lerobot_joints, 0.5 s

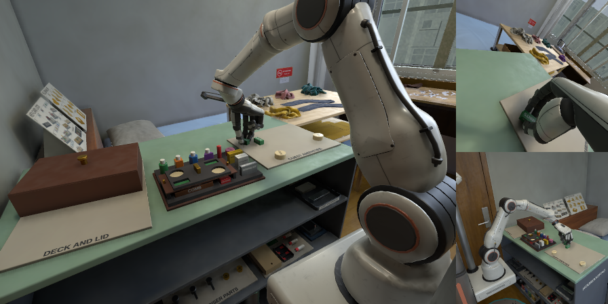R joints -4 27 92 -62 61 75, 721 -75 33, 1 -3 -100, 49 -87 3, 19, tips 22 46 176, 33 87 178, 9 85 178, -14 57 93, -30 56 84. Torso joints 413. Base. Camera -72 372 419, 81 -38 -44, -44 -90 -5
{"j1.pos": -3.7, "j2.pos": 27.4, "j3.pos": 92.2, "j4.pos": -62.2, "j5.pos": 60.5, "j6.pos": 74.7, "grip.pos": 14, "thumb_x.pos": 21.7, "thumb_y.pos": 45.8, "thumb_z.pos": 176.3, "index_x.pos": 33.4, "index_y.pos": 86.7, "index_z.pos": 177.5, "middle_x.pos": 9.0, "middle_y.pos": 84.8, "middle_z.pos": 177.7, "ring_x.pos": -14.1, "ring_y.pos": 56.9, "ring_z.pos": 93.4, "little_x.pos": -30.2, "little_y.pos": 55.6, "little_z.pos": 84.4, "t1.pos": 413.2, "forward.pos": 0.0, "left.pos": 0.0, "turn_left.pos": 0.0}

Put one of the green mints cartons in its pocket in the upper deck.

{"j1.pos": -3.8, "j2.pos": 25.8, "j3.pos": 91.4, "j4.pos": -61.5, "j5.pos": 62.4, "j6.pos": 71.8, "grip.pos": 2, "thumb_x.pos": 22.0, "thumb_y.pos": 57.1, "thumb_z.pos": 173.7, "index_x.pos": 32.5, "index_y.pos": 82.1, "index_z.pos": 176.6, "middle_x.pos": 8.6, "middle_y.pos": 78.3, "middle_z.pos": 175.7, "ring_x.pos": -13.9, "ring_y.pos": 57.2, "ring_z.pos": 85.2, "little_x.pos": -29.0, "little_y.pos": 56.7, "little_z.pos": 77.8, "t1.pos": 413.3, "forward.pos": 0.0, "left.pos": 0.1, "turn_left.pos": 0.0}
